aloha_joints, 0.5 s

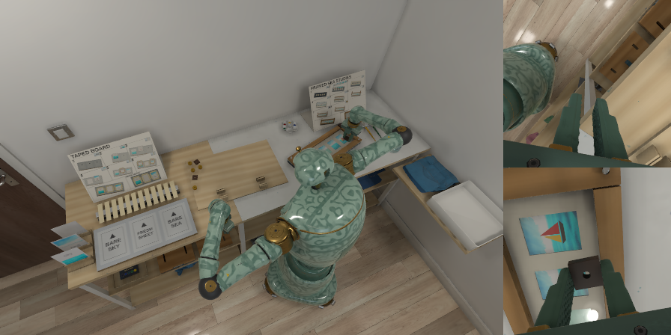R joints 72 123 -79 109 125 -85 -75, 233 -612 88, 1 0 -100, -100 7 -1, 29. L joints 81 82 -56 139 142 -126 12, 342 328 147, 0 0 -100, 100 2 0, 14. Torso joints 248. Base. Camera -114 608 1382, 40 -42 -82, -74 -68 -1
[1.414, 1.429, -0.983, 2.420, 2.481, -2.196, 0.215, 0.13, 1.262, 2.138, -1.377, 1.902, 2.187, -1.482, -1.311, 0.26, 0.248, 0.000, 0.000, 0.000]

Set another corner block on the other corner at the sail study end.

[1.418, 1.429, -0.982, 2.420, 2.486, -2.200, 0.218, 0.13, 1.294, 2.165, -1.475, 1.709, 2.220, -1.462, -1.460, 0.01, 0.247, 0.000, 0.000, 0.000]
